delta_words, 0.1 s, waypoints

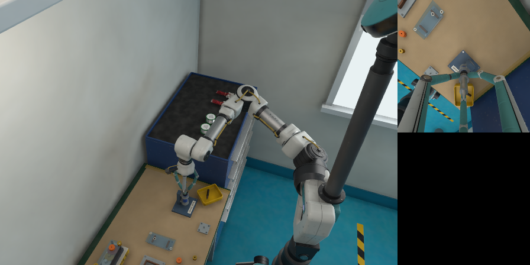R -18 1203 881, 0 100 -1, 8 1 100, 21, tips 0 -17 199, 15 9 199, -15 8 200. Camera 1340, 3 69 73, 100 -4 0

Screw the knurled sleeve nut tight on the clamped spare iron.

R right 0 cw 12 close 14t500511496i489493496m512492495
